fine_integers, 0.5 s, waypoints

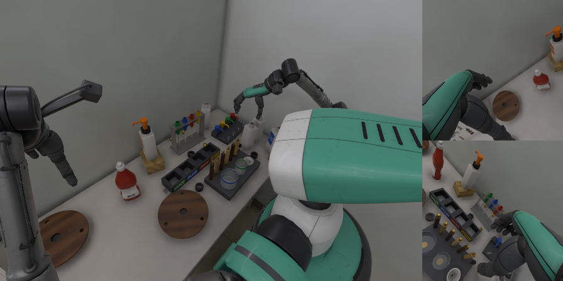R 397 -254 346, -1 1 -100, 95 31 -1, 73, tips 15 3 125, 21 91 126, 4 92 125, -12 92 122, -28 94 108. L 481 352 472, 0 -1 -100, -100 0 0, 96, tips 15 12 123, 21 -106 124, 4 -106 125, -13 -107 122, -28 -104 102. Base. Camera 97 348 800, 45 -57 -69, -74 -67 7
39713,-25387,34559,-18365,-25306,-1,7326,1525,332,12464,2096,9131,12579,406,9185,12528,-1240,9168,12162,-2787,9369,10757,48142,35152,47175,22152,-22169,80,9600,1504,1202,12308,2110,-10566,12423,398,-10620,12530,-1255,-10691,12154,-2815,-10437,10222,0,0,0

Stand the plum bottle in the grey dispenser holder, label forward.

35055,-41041,24982,-25300,-18528,56,7365,1530,220,12397,2094,9063,12511,408,9159,12529,-1244,9118,12164,-2784,9311,10779,48149,35192,47160,22162,-22173,77,9600,1504,1202,12308,2110,-10567,12423,398,-10620,12530,-1255,-10691,12154,-2815,-10437,10222,8,12,2
